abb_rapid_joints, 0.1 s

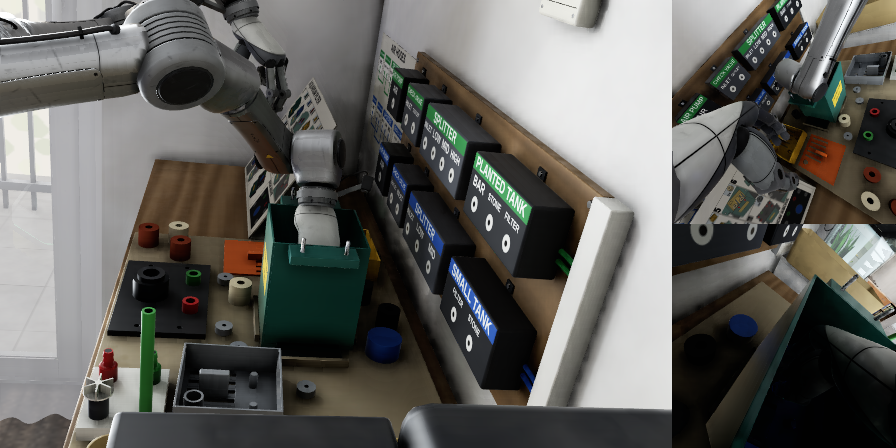R joints 110 10 -122 69 117 -81 156, 689 -10 71, 0 9 -100, -1 -100 -9, 8, tips 16 37 135, 26 60 136, 6 61 135, -11 46 60. L joints 58 72 -24 124 91 -88 28, 565 270 306, -8 4 -100, -81 58 9, 53, tips 13 -17 134, 26 -86 136, 6 -86 135, -11 -43 72. Torso joints 656. Base. Camera 516 -941 623, 18 90 -40, 98 -13 14
T_ROB_R: MoveAbsJ [110.2,9.5,-122.4,69.0,117.3,-80.6,156.2], vmax, fine, tool0;
T_ROB_R: g_MoveTo 7.8;
T_ROB_R: Set_thumb [16.2,36.7,134.6];
T_ROB_R: Set_index [25.7,60.3,135.5];
T_ROB_R: Set_middle [6.4,61.0,135.1];
T_ROB_R: Set_ring [-11.3,46.5,60.0];
T_ROB_L: MoveAbsJ [58.1,72.2,-23.9,124.1,90.6,-88.1,27.6], vmax, fine, tool0;
T_ROB_L: g_MoveTo 52.8;
T_ROB_L: Set_thumb [13.0,-16.6,134.0];
T_ROB_L: Set_index [25.6,-85.5,135.5];
T_ROB_L: Set_middle [6.5,-85.6,135.1];
T_ROB_L: Set_ring [-11.1,-43.3,71.7];
Set_torso [655.8];
Set_base [0.0,0.0,0.0];

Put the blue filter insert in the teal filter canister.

T_ROB_R: MoveAbsJ [110.1,9.5,-122.3,68.8,117.4,-80.7,156.0], vmax, fine, tool0;
T_ROB_R: g_MoveTo 9.0;
T_ROB_R: Set_thumb [16.3,36.2,134.4];
T_ROB_R: Set_index [25.3,61.2,135.5];
T_ROB_R: Set_middle [6.3,61.9,135.0];
T_ROB_R: Set_ring [-11.2,46.2,60.5];
T_ROB_L: MoveAbsJ [52.9,72.2,-23.2,127.4,92.0,-85.0,26.4], vmax, fine, tool0;
T_ROB_L: g_MoveTo 54.0;
T_ROB_L: Set_thumb [13.2,-15.8,134.0];
T_ROB_L: Set_index [25.6,-86.1,135.5];
T_ROB_L: Set_middle [6.5,-86.1,135.1];
T_ROB_L: Set_ring [-11.1,-43.3,71.8];
